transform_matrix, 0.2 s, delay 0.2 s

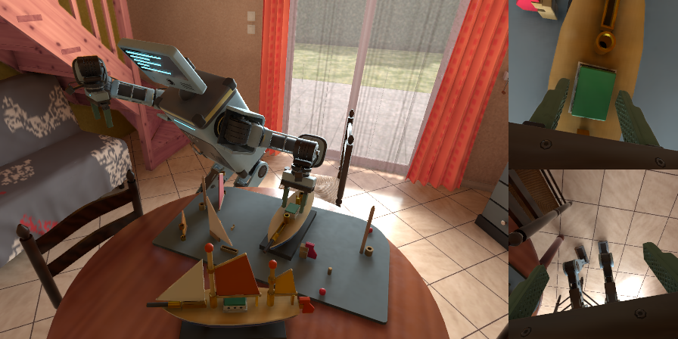R 476 -114 323, 0 0 -100, 0 -100 0, 110. L 149 607 117, 31 9 -95, 30 -96 1, 55. Base. Camera 858 1113 779, -61 -60 -51, -71 71 1
right matrix: 1.000 0.002 0.002 0.476 0.002 -1.000 0.001 -0.114 0.002 -0.001 -1.000 0.323; gripper: 0.110
left matrix: 0.904 0.295 0.309 0.149 0.282 -0.955 0.088 0.607 0.321 0.008 -0.947 0.117; gripper: 0.055
base: 0.000 0.000 0.000

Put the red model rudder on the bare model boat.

left matrix: 0.904 0.298 0.305 0.147 0.282 -0.954 0.096 0.606 0.320 -0.001 -0.947 0.124
